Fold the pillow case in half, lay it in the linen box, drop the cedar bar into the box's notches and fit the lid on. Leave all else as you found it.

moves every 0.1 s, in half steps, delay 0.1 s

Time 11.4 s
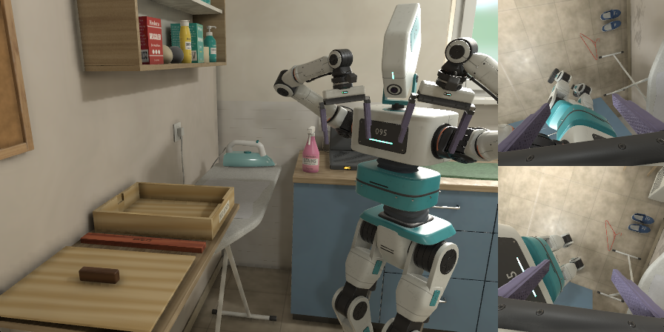C515 R582563573513599492401513501128e536519640 L625556522488596524404482523128e677541472

R500500503 L498500501 B502500503
B509500499
B519500499
B530500500
B540500500
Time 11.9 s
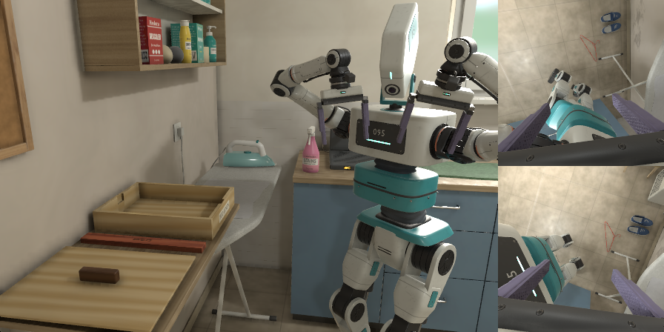C515 R578563570512599492401512500128e532519636 L621556519487596524404482522128e676540470

B549500499
B555500499
B560500499
B563500499
B565500499
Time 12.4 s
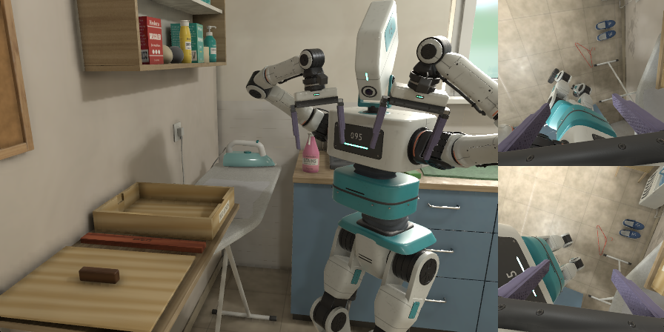C515 R549563551513599492401513501128e503519617 L592556501487596524404482522128e647540451

B565500499
B563500499
B559500499
B553500500
B547500500
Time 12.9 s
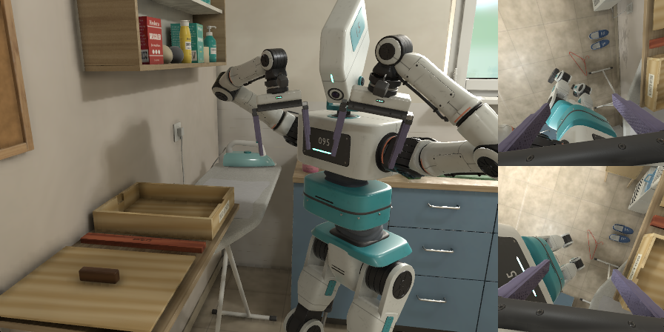C515 R523563534513599492401513501128e480519602 L566557483488596524404482522128e622540435

B539500499
B529500499
L503500500498500501500 B518500500
L504500502 B508500500
B502500497
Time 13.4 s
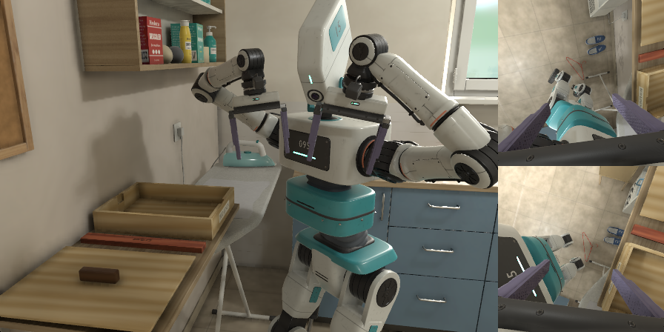C515 R509563525513599493401513501128e463519591 L551557474488596524404482523128e606540424

B499500490
B499500482
B500500474
B501500466
L498500501 B501500458
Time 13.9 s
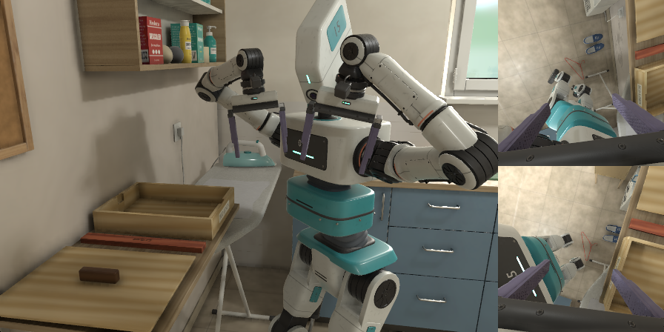C515 R507563529512599492401513508128e465519597 L547557476489596524406482529128e599540423

B501500451
B500500445
B500500440
B500500435
B500500430
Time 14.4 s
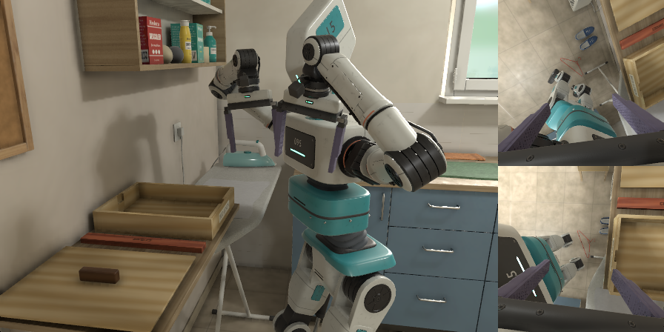C515 R503563543510599489405513528128e475519617 L530557483494596526414482548128e572540420

R498500501 B500500426
B500500424
L498500501 B500500422
B500500420
B500500419
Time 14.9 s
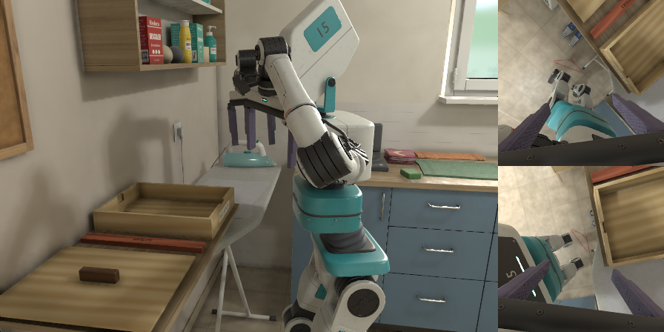C515 R503563566506599486419513557128e502519646 L509557500503596526434482573128e525540428

B500500420
B500500421
B500500423
B500500426
B500500430
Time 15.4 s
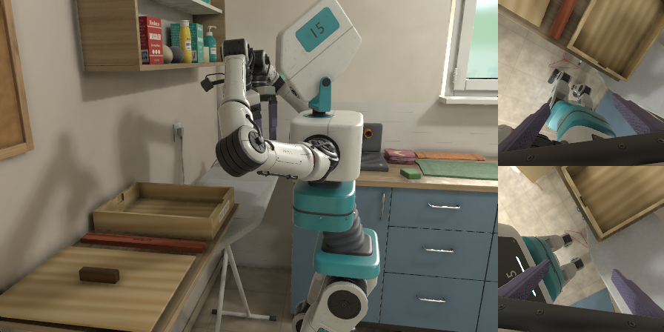C515 R508563584502599485438513577128e527519660 L496557519510596524456482588128e495540443

B500500435
B500500440
B500500445
L500500497 B500500451
B500500458
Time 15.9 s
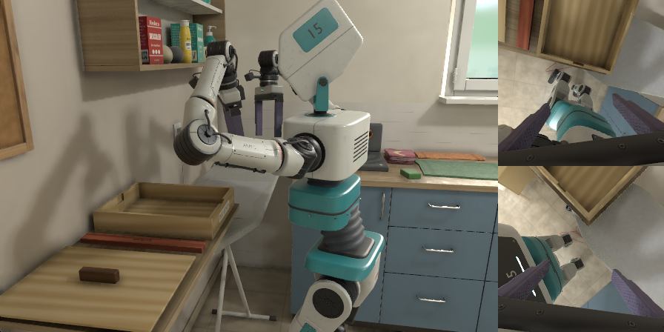C515 R517563599498599485459513590128e558519669 L490557539516596521480482596128e467540469

B500500466
B500500474
B500500482
B500500489
R499500498
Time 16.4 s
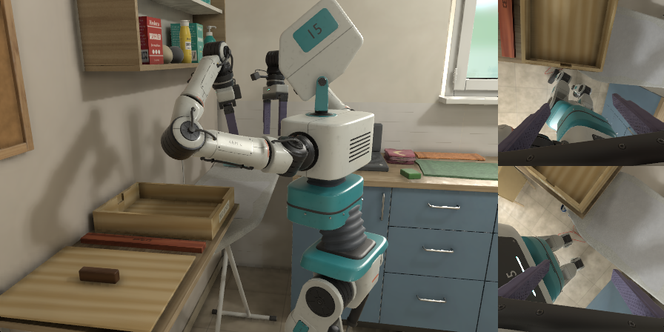C515 R522563604497599485467513594128e568519669 L488557546518596520489482598128e460540478

hold
hold
hold
R494514512501506502500 L488516535499502506500
R488526525502510503497 L475532569498506511497
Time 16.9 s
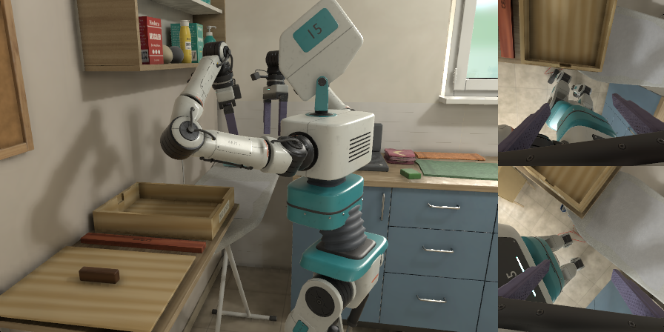C515 R521564604496599486469512594128e569519670 L487558549516597519490482598128e458540481

R484532533502512503500 L469538588496506515500
R484534533502514506496 L466538592497506517496
R485534530502514506500 L468540591499506516500e483486570
R486534532503514505500 L468540591499506516496e493476561
R484534533503514505500 L466540592500506517500e497476566
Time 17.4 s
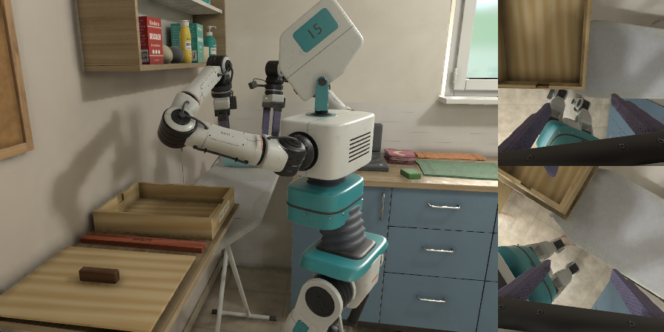C515 R517572612491599489480509598124e572524674 L480568571505599515498485599122e453537497

R483534531503514505497 L466540592500506517500
R483534531503514505500 L466538592499506516500
R486534532503514505500 L465538593497506517500
R486534532503514505500e517508510 L465540593498506518500
R486534532502512506497e517510510 L466540592500508517496
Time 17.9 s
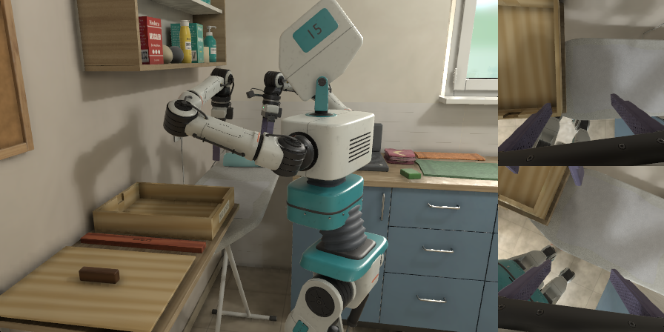C515 R513582621486599493493506600121e575528678 L470579597491599511506489599122e452534519

R483532531502514506500 L466538592500508517500
R484534533503514505500 L466538592499506516494
R484534533503514505500 L466538592499506516500
R486534532503514505497 L466540592500506517500
R485532530503514505500 L465538593500506517500
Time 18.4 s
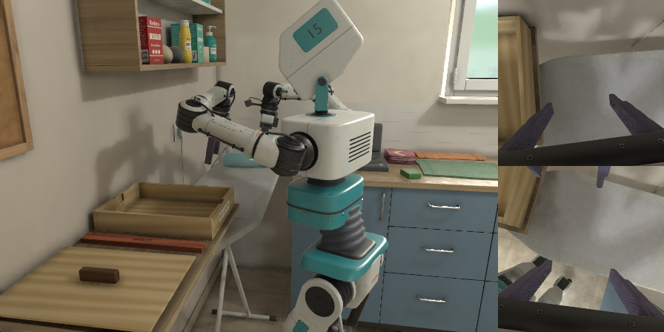C515 R508593631480598499508503600115e578533681 L460591624476597510515494599116e458537546

R486532532503514505500 L465538593500508517500
R486534532503514505500 L466538594498508518500
R486534532505512507497 L466538592498506518496
R486530529502512506500 L471532584499506516500
R487524524501510504500 L474528572499506513500
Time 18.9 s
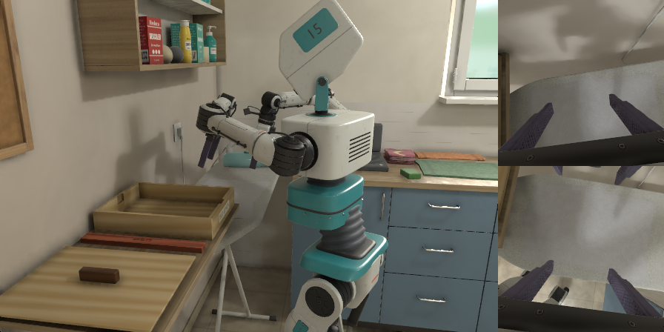C515 R504601639476597504519500598112e579537682 L452600647464593508521499598116e468542564

R493514515502506503500 L484516543501504509500
hold
hold
L497498500
hold
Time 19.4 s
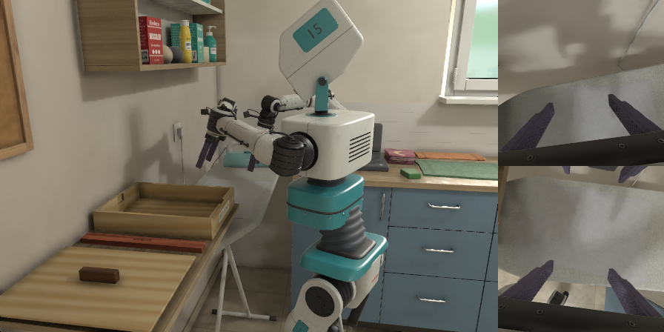C515 R503604642474596506523500597112e580539683 L450603654460591509523500597112e476545573

hold
hold
R492538503 L492538503
R485576506e482528503 L485576506501500502500
R480594507e477534502 L481596508
R480594507500500500500 L483596507
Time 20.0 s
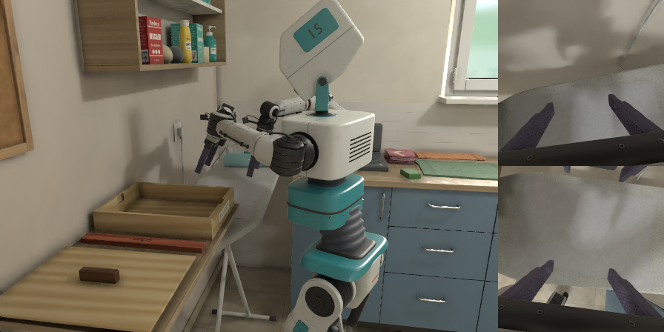C515 R501612642474597506523500597112e578542684 L448612655459591509523500597112e475550573

R483590504 L485592506
R486584505 L486584505501500502500
R492564503 L492564503
R498542501 L498542501
R500520500 L500520500
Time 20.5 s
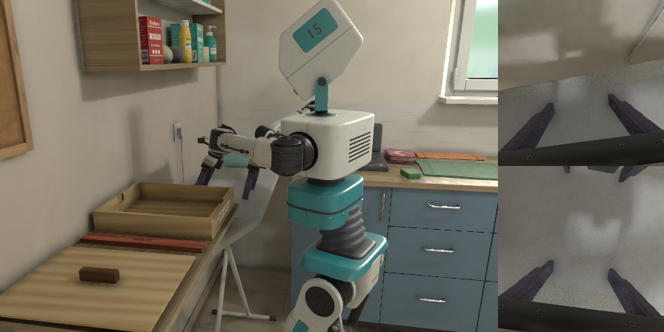C515 R497637644475597506523500597112e572554684 L444636656459590510523500597112e477563576

hold
hold
R501506502 L500506500
R501504502499500498490 L500504500499500498490
R500504500499500498490 L500504500499500498490
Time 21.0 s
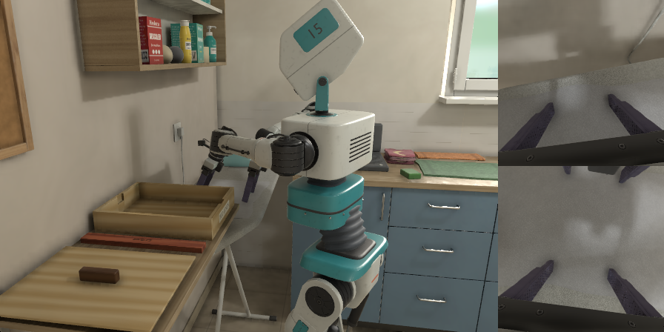C515 R497637644474596506523500597112e572554684 L444637656458590510523500597112e477564576

R500504500500500500490 L500504500502500499490
hold
R501504502500500500490 L500504500499500498490
R501504502499500498490 L501504502499500498490
R501504502499500498490 L501504502502500499490
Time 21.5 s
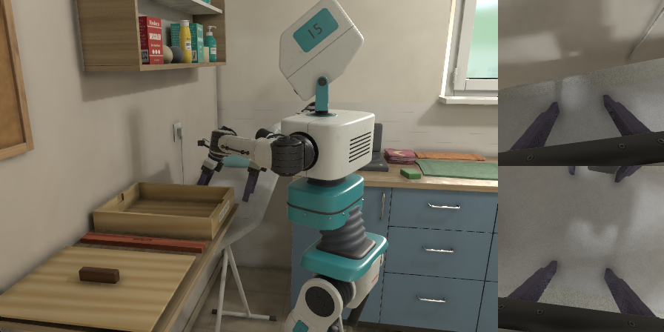C515 R497637644474596506522500597093e572554684 L444637656458590510523500597092e477564576

R500504500500500500490 L500504500500500500490
R502504499500500500490 L500504500500500500490
R502504499499500498490 L500504500500500500490
R503504500499500498490 L499504498499500498490
R500504500500500500490 L500504500499500498490
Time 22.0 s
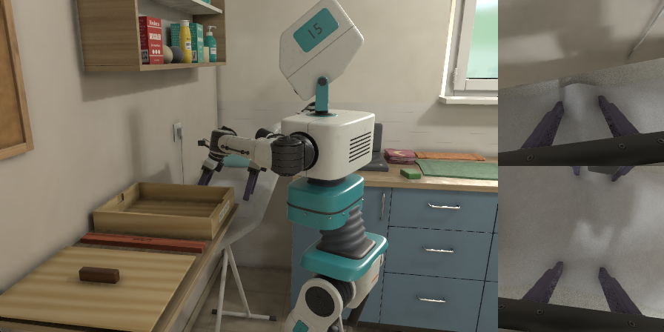C515 R497637644474596506522500597070e573554684 L444637656458590510523500597064e477563576

R500504500500500500490 L500504500500500500490
R502504499499500498490 L502504499500500500490
R503504500499500498490 L499504498499498498490
R501504502500500500490 L500504500499500498490
R500504500500500500490 L500504500500500500490
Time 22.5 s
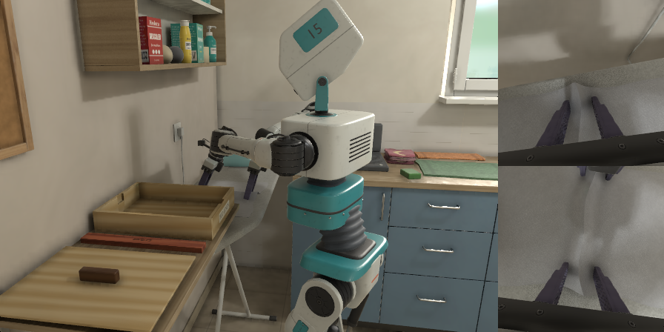C515 R497637644474596506522500597046e573554684 L444637657458590510522500597044e477564576

R502504499499500498490 L499504498500500500490
R502504499499500498490 L499504498499500498490
R503504500499502498490 L499504498499500498490
R501504502500500500490 L499504498500500500490
R501504502502500499490 L499504498500500500490
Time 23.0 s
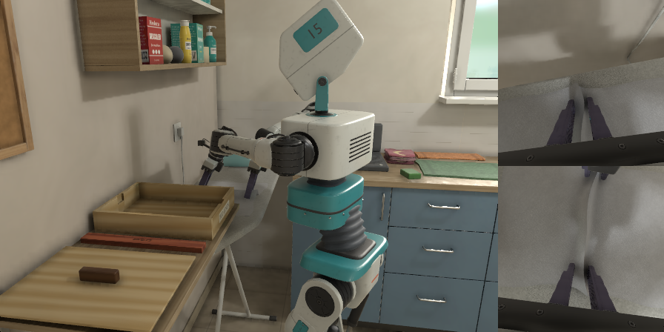C515 R497637644474596506523501597023e573554684 L444637657458590510523500597017e477563576

R503504500500500497490 L499504498500500500492
R502504499499500498491 L500504500499500498492
R503504500499500498493
hold
hold
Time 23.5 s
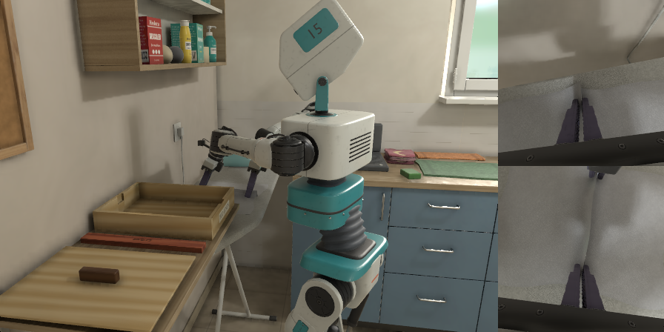C515 R497637643474596506522500597005e572554684 L444637657459590510523500597008e477563576

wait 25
R501488502 L499488498
R501470502 L499470498
R500442500500500500495e509464499 L500440500500498500495
R502418499 L502418499
R502402499 L500402497500500500500
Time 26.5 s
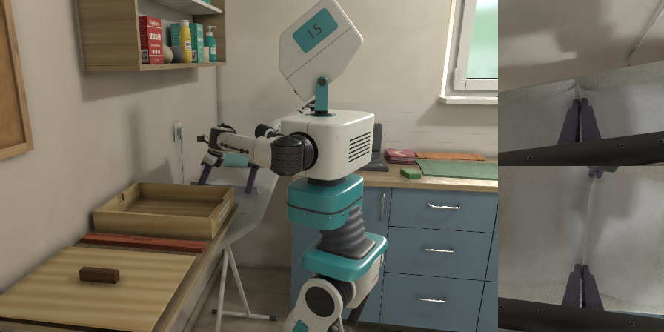C515 R497630644475597505522500597004e574550684 L444630657459591510522500597006e476560575

R498396497500502500500 L499396498500502500500
R491396487500506500500 L494396495500504500500
R483402475502510499500 L490400490500508500500
R470412457500516497500e452444463 L485412481500516500500
R460424440499522498500e439442450 L478426476498522501500
